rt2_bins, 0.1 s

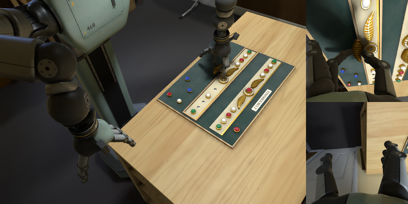R 511 -327 263, 0 0 -100, 0 100 0, 126, tips 0 -75 145, 23 74 147, 0 74 147, -23 74 147. L 450 297 65, 0 0 -100, 96 -29 0, 17, tips 0 19 145, 23 -95 135, 0 -16 147, -23 -97 133. Base. Camera 849 -377 822, -51 36 -78, 71 69 -15

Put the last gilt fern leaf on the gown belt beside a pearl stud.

0 128 128 128 128 128 128 0 128 128 128 128 128 128 128 128 128 128 128 128 136 113 128 128 128 143 250 128 128 128 128 128 128 128 128 128 128 128 128 128 128 128
